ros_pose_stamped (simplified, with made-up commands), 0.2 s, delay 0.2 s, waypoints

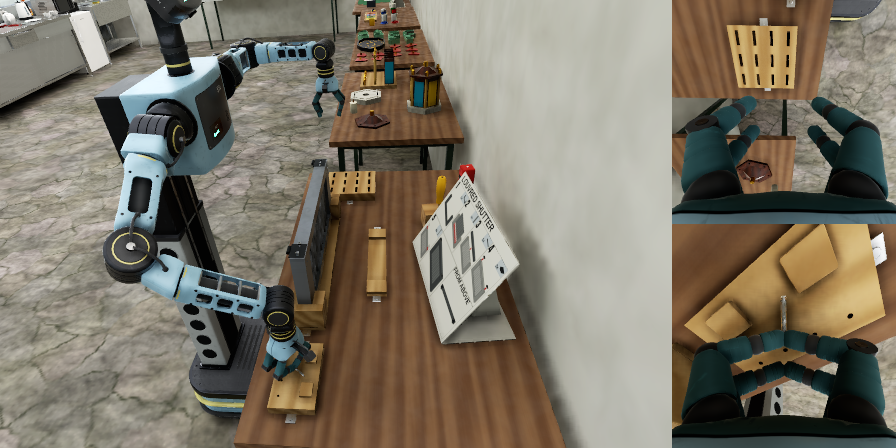R 331 -448 35, -5 3 -100, -56 -83 0, 0, tips 19 -5 108, 19 6 108, -19 6 108, -19 -6 108. L 365 460 329, 1 1 -100, -100 -1 -1, 57, tips 18 36 131, 19 -37 131, -19 -36 131, -19 36 131. Base. Camera 562 -1030 892, -11 80 -59, 99 9 -8
right_pose: {position: {x: 0.3306, y: -0.4481, z: 0.0353}, orientation: {x: -0.956, y: 0.291, z: 0.028, w: 0.006}}
right_gripper: {position: 0.0000}
right_thumb: {thumb_x: 0.0186, thumb_y: -0.0053, thumb_z: 0.1082}
right_index: {index_x: 0.0186, index_y: 0.0059, index_z: 0.1079}
right_middle: {middle_x: -0.0186, middle_y: 0.0063, middle_z: 0.1080}
right_ring: {ring_x: -0.0186, ring_y: -0.0062, ring_z: 0.1078}
left_pose: {position: {x: 0.3653, y: 0.4597, z: 0.3292}, orientation: {x: -0.709, y: 0.705, z: -0.001, w: 0.006}}
left_gripper: {position: 0.0566}
left_thumb: {thumb_x: 0.0182, thumb_y: 0.0363, thumb_z: 0.1311}
left_index: {index_x: 0.0186, index_y: -0.0365, index_z: 0.1313}
left_middle: {middle_x: -0.0186, middle_y: -0.0364, middle_z: 0.1311}
left_ring: {ring_x: -0.0186, ring_y: 0.0363, ring_z: 0.1309}
base: {forward: 0.0000, left: 0.0000, turn_left: 0.000}

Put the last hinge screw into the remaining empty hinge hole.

right_pose: {position: {x: 0.3307, y: -0.4480, z: 0.0390}, orientation: {x: -0.956, y: 0.291, z: 0.029, w: 0.007}}
right_thumb: {thumb_x: 0.0186, thumb_y: -0.0035, thumb_z: 0.1071}
right_index: {index_x: 0.0186, index_y: 0.0029, index_z: 0.1069}
right_middle: {middle_x: -0.0186, middle_y: 0.0043, middle_z: 0.1065}
right_ring: {ring_x: -0.0186, ring_y: -0.0041, ring_z: 0.1063}
left_pose: {position: {x: 0.3651, y: 0.4598, z: 0.3292}, orientation: {x: -0.709, y: 0.705, z: -0.002, w: 0.006}}
left_gripper: {position: 0.0576}
left_thumb: {thumb_x: 0.0182, thumb_y: 0.0369, thumb_z: 0.1312}
left_index: {index_x: 0.0186, index_y: -0.0379, index_z: 0.1312}
left_middle: {middle_x: -0.0186, middle_y: -0.0371, middle_z: 0.1310}
left_ring: {ring_x: -0.0186, ring_y: 0.0367, ring_z: 0.1310}
base: {forward: 0.0001, left: -0.0005, turn_left: 0.000}
